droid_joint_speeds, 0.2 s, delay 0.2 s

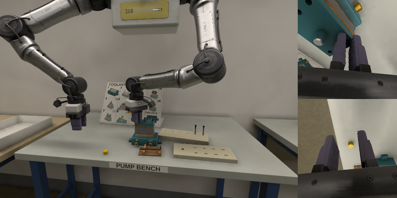R joints 46 53 -118 113 27 -53 -4, 219 -272 990, 0 0 -100, -100 -8 0, 34. L joints 30 8 -114 101 25 -82 -25, 108 -39 986, 0 1 -100, 68 -74 0, 10. Torso joints 708. Base. Camera 817 111 1240, -97 -13 -21, -13 99 -1

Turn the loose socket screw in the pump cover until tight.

[0.01, 0.00, 0.00, 0.00, 0.01, 0.00, 0.00, 0.64, 0.18, -0.07, -0.20, 0.00, 0.13, 0.09, -0.52, 1.00, 0.000, 0.000, 0.000, 0.00]
